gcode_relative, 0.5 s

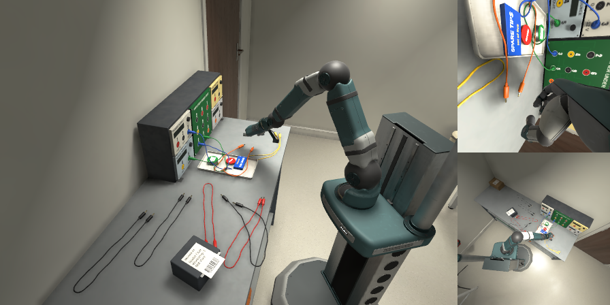R 266 -554 86, -33 -65 -68, 94 -31 -16, 11, tips 17 28 106, 17 66 108, 7 43 75. Base. Camera 666 625 857, -18 -79 -58, -98 22 0

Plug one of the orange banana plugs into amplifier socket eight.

G91 G1 X21.7 Y19.8 Z-34.1 A1.2 B-8.9 C-4.7 S10.9
